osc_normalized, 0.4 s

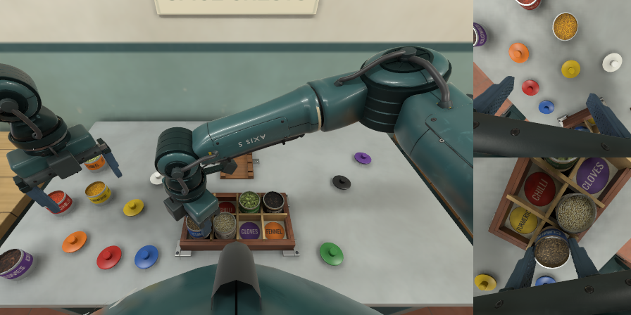R 336 85 69, 0 0 -100, -71 -71 0, 49. L 367 301 149, 0 0 -100, 70 -71 0, 110. Base. Head 0 46. Camera 110 0 501, 70 0 -72, 0 -100 0

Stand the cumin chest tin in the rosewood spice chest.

[0.001, 0.000, -0.062, 0.000, 0.000, 0.000, 0.29, 0.000, 0.000, 0.000, 0.000, 0.000, 0.000, -1.00, 0.000, 0.000, 0.000, 0.000, 0.000]
